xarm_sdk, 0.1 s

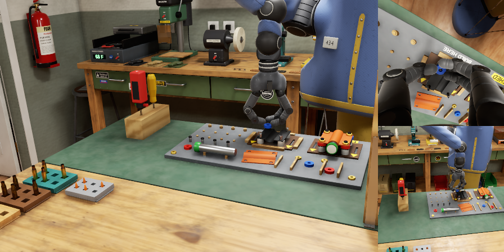R 529 -31 52, 0 0 -100, -73 69 0, 7, tips 0 -19 159, 15 4 159, -15 17 161. Camera 1516 794 515, -59 -74 -34, -77 64 -6
arm.set_servo_cartesian([528.7, -31.1, 52.4, -179.9, -0.2, -133.5])
arm.set_gripper_position(40)
arm.move_thumb(0.0, -19.1, 159.2)
arm.move_index(15.2, 4.2, 158.5)
arm.move_middle(-15.2, 17.0, 161.0)

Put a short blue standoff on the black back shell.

arm.set_servo_cartesian([528.2, -30.4, 46.3, -179.9, -0.2, -133.5])
arm.set_gripper_position(0)
arm.move_thumb(0.0, -15.4, 157.0)
arm.move_index(15.2, 4.0, 158.6)
arm.move_middle(-15.2, 10.9, 157.9)
